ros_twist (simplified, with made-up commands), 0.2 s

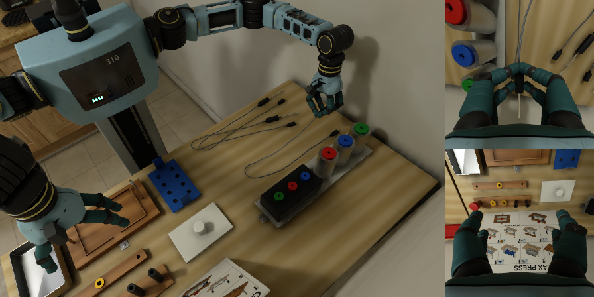R 539 -184 316, 0 0 -100, 0 100 0, 112, tips 19 -66 131, 19 66 131, -19 66 131, -19 -66 131. L 483 498 128, 15 -9 -99, -98 -11 -14, 0, tips 19 4 126, 19 -5 127, -19 -13 130, -19 12 130. Base. Camera 834 -44 776, -53 27 -81, 56 82 -9

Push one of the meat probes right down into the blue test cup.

right_twist: {linear: {x: -0.001, y: 0.002, z: 0.001}, angular: {x: 0.00, y: 0.00, z: 0.00}}
right_gripper: {position: 0.112}
right_thumb: {thumb_x: 0.000, thumb_y: 0.000, thumb_z: 0.000}
right_index: {index_x: 0.000, index_y: 0.000, index_z: 0.000}
right_middle: {middle_x: 0.000, middle_y: 0.000, middle_z: 0.000}
right_ring: {ring_x: 0.000, ring_y: 0.000, ring_z: 0.000}
left_twist: {linear: {x: 0.043, y: -0.003, z: 0.181}, angular: {x: -0.66, y: -0.84, z: 0.81}}
left_gripper: {position: 0.000}
left_thumb: {thumb_x: 0.000, thumb_y: -0.007, thumb_z: -0.010}
left_index: {index_x: 0.000, index_y: 0.005, index_z: -0.015}
left_middle: {middle_x: 0.000, middle_y: 0.005, middle_z: -0.017}
left_ring: {ring_x: 0.000, ring_y: -0.002, ring_z: -0.018}
cmd_vel: {linear: {x: 0.000, y: 0.000}, angular: {z: 0.00}}
